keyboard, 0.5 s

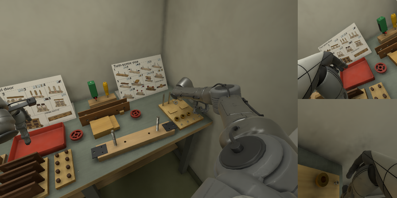R 338 663 680, 7 94 -35, 100 -8 0, 9, tips 17 33 122, 18 69 124, 7 47 80, -11 44 72. L -443 416 346, 0 100 0, 63 0 -78, 104, tips 9 10 133, 25 -112 135, 7 -113 135, -11 -113 131. Base. Head -39 38. Camera 1521, 0 62 78, 100 0 0

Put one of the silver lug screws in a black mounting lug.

R> d2 f24 w2 x3 thumb 0 0 1 index 0 1 1
